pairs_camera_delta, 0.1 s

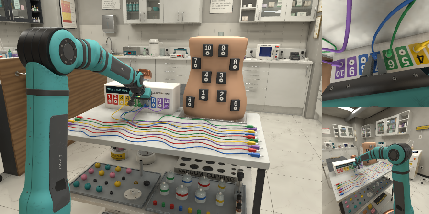R -85 -21 1354, 22 50 84, -95 -8 30, 12. Camera 411, 0 -96 -27

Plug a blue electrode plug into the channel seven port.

position x=+0 y=+0 z=+1 rotation rx=+0.3 ry=+0.0 rz=+0.1 grip=+12
